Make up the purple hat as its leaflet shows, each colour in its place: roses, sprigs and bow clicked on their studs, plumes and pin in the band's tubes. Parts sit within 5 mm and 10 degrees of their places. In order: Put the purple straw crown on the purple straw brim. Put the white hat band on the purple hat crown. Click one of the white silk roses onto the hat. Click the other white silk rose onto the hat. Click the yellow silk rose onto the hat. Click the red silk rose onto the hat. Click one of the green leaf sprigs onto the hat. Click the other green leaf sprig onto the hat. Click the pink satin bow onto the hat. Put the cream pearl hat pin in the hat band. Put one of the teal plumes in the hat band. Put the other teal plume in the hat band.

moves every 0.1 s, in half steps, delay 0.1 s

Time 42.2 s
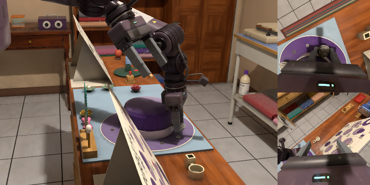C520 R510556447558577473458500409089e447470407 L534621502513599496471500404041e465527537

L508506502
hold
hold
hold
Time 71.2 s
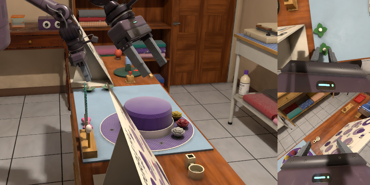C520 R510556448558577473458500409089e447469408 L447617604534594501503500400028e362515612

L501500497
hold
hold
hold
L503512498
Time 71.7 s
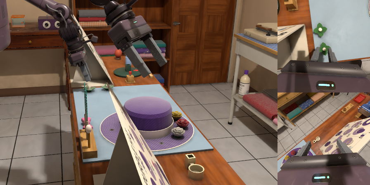C520 R510556448558577473458500409089e447469408 L447617604534594501503500400028e361515612

L505524497500498500500
L505530497
L503532498
L504528500
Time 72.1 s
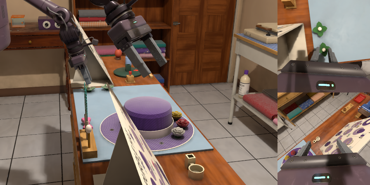C520 R510556448558577473458500409089e447469408 L448620604534594501504500400028e364515613

L504522500502500499478
L504514500
hold
hold
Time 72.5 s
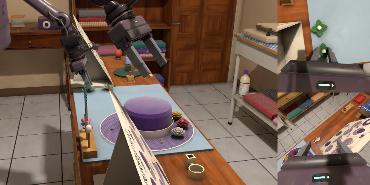C520 R510556448558577473458500409089e447469408 L448625604534594502504500400028e367515614

hold
hold
L503504498
hold
hold
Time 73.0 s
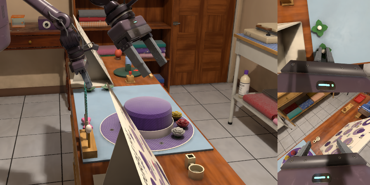C520 R510556448558577473458500409089e447469408 L448625604534594502504500400013e367515614

L503484498e469502488
L507468493
L530470472
L556482450499502503500
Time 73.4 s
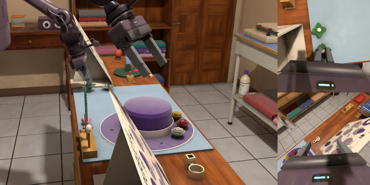C520 R510556448558577473458500409089e447469408 L449620602535594502504500400013e365516613

L575490438
L580494432500502500500
L581496429500504500500
L578496429500504500500
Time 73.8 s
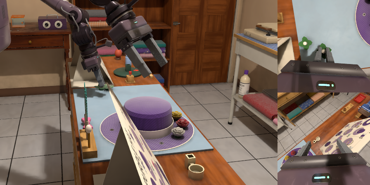C520 R511556448558577473458500409089e447469408 L465618588534594501502500400013e382516617

L579496430
L578496429500502500500
L579496430500504500500e600492479
L579498430
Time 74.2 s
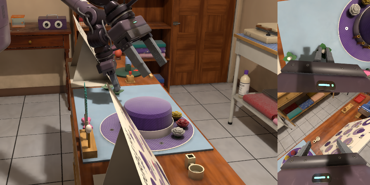C520 R510556448558577473458500409089e447469408 L482616572534594500500500400013e408516616

L581496429500502500500
L578498432500504500500
L574502436
L563508443
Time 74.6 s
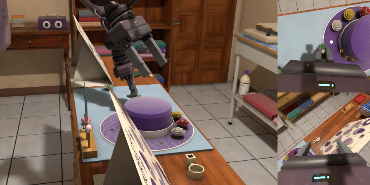C520 R511556448558577473458500409089e447469408 L500615557534594499498500400013e431515606

L541520463
L519528486
L506520499
L503508501
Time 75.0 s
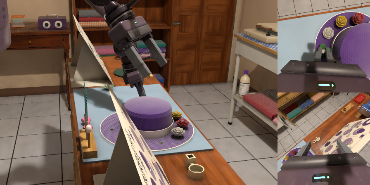C520 R511556448558577473458500409089e446469408 L507619550534594500498500400013e442517598

L502504499500502500500
hold
L503504501
L503506501
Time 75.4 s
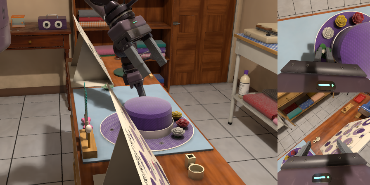C520 R510556448558577473458500409089e446469408 L507619550534594499497500400013e442517598

L501514502500498500500
L500520500
L502522499
L504520500
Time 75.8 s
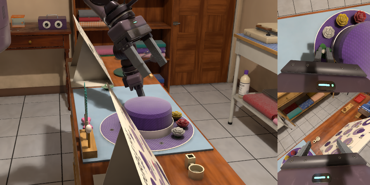C520 R510556448558577473458500409089e446469408 L507622550534594499498500400013e442518598

L503516501
L502514499
L503514501
L503518501
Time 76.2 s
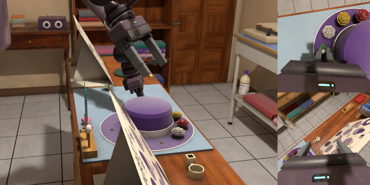C520 R510556448558577473458500409089e446469408 L507624550535594499498500400013e443520597

L503522501
L505524501e504498495
Le502498499
L505522501
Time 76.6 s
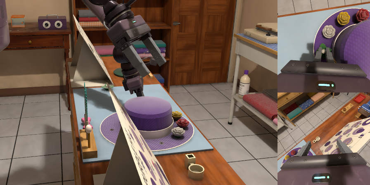C520 R510555448558577473458500409089e447469408 L507624550535594499498500400013e443519597

L503516501
L501508502
L501502502
L503498501
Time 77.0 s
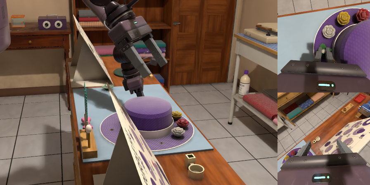C520 R511556448558577473458500409089e447470408 L507624550534594499498500400013e443519597

L502496499
hold
hold
hold
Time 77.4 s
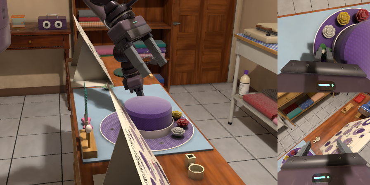C520 R510556448558577473458500409089e446469408 L507623550534594500498500400013e443519597

L503506501500500500500
L503510501500500500511
L503510501
hold
hold
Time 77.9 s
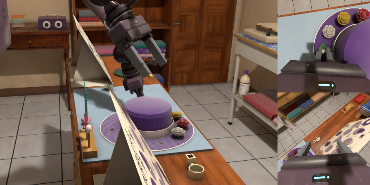C520 R510556448558577473458500409089e446469408 L507624550534594499498500400013e443519597

hold
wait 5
L501506502
hold
hold
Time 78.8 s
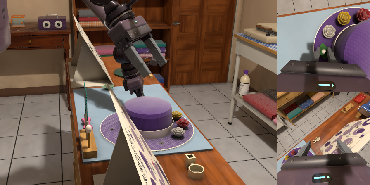C520 R510556448558577473458500409089e446469408 L507624550534594499498500400024e443519597

R509508488501500502500 L498488501
R516516472 L495472503500500500504
R522526451502500503500 L489464516501502502500
R527532437 L476466533501508506500
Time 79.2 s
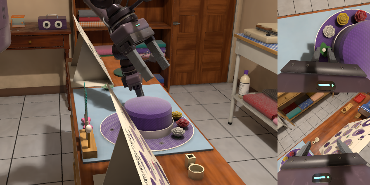C520 R512558443557577473458500409089e446470405 L505620550534594499498500400024e442518598

R532536426500500504500 L462480556502514511500
R538538423503500505500e487540433 L452494579504518514500
R538540423503500505500e485558422 L447498586504518514500
R536540422503500505500e482562429 L446500584502520515500
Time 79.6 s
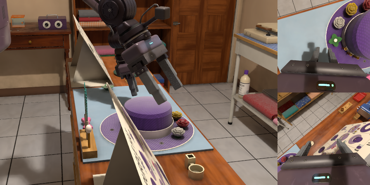C520 R519565427554580475457500410089e445478393 L496615565527596498486502401028e431514606

R534536425502500503500e482554443 L448500583502520515500
R530532435502500503500e481544453 L448498588505518516500
R522524451e483536464 L448498588505518516500
R515516470501500502500 L447500586504520514500
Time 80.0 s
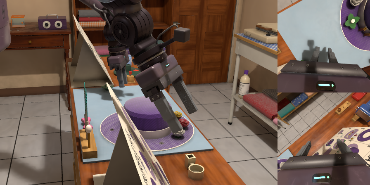C520 R526572411552582476457500410089e442490381 L484614584516599498472502404028e417513613

R509510488 L445500587504520514500
R505504497 L447500586502518515500
L453504580502516515500
L460512569503516512500
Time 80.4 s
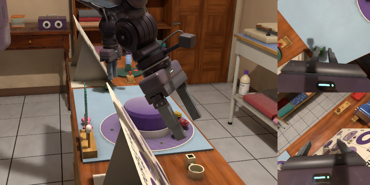C520 R527573408551583476458500409089e441493379 L472613603505600498458501409028e406514616

L477522542502510508500
L490528518502504503500
L500520504
hold
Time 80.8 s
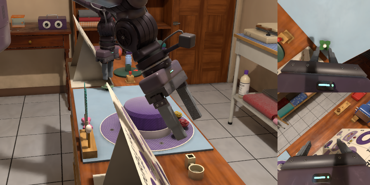C520 R527573408551582476458500409089e441493379 L467617611500600500452500412028e404515617

L503504501
hold
L500506500
L501514497
L501524497
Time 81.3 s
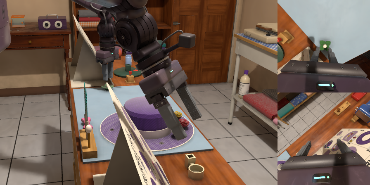C520 R527573408551582476458500409089e441493379 L467618611500600500452500412028e404515617

L501530497
L501532497
L502528499
L503522501500500500478
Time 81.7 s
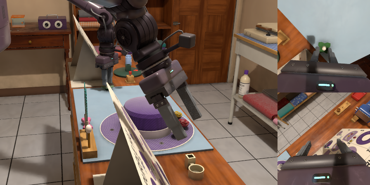C520 R527573408551582476458500409089e441493379 L466624610500600500452500412028e407515616

L503514501
L504508500
hold
hold
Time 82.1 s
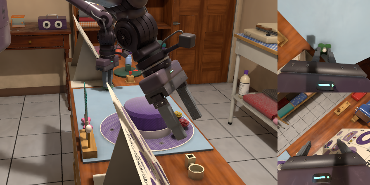C520 R527573408551582476458500409089e441493379 L467626610500600500452500412015e408516616

hold
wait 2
L502484499
L506466494
L521462466
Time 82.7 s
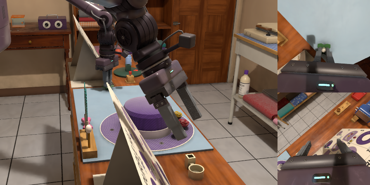C520 R527573408551582476458500409089e441493379 L467624610500600500452500412014e407515616

L539466437
L549472419501502502500
L554476411
L553476409
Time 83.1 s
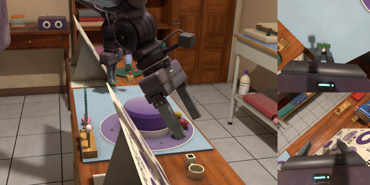C520 R527573408551582476457500409089e441493379 L473616597500600500451500413014e413514615

L551476410
L553476409
L553478409500502500500
L553478409
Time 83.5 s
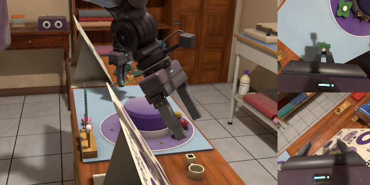C520 R527573408551582476458500409089e441493379 L484610577500600500451500413014e427513609

R503504501 L553476409
L553476409e558484453
L553476409500502500500e561474442
L555476410e556466438
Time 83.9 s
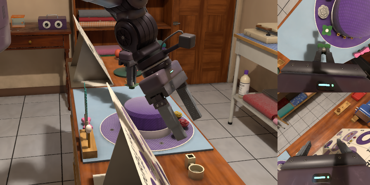C520 R527574408551582476457500409089e441493379 L494605559500600500450500413014e443511597

L554478411e551472434
L553478409e547470427
L553474409499502498500e542472423
L554476411e536484422
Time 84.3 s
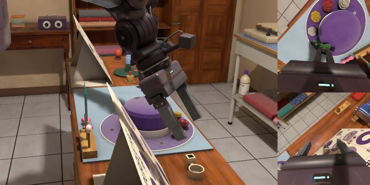C520 R527573408551582476457500409089e441493379 L506598536500600500450500414014e456504580

L554478411e532488415
L553482409e526480404
L550488409500502500500e520488399
L543510408e515508397
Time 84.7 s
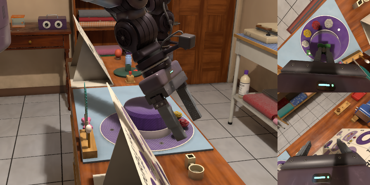C520 R527574408551582476457500409089e441493379 L517592515500600500449500414014e464501558

L531538413e509532408
L513568436e504544437
L494592459e501548471
L485600476e500556493
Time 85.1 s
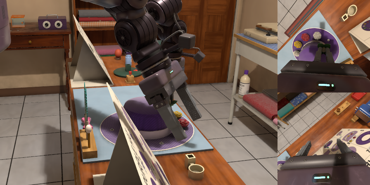C520 R527574408551582476457501409089e441493379 L523599496500600501448500415014e466508536

L485594483499502498500e499548498
L492572491
L501548497
L503526501
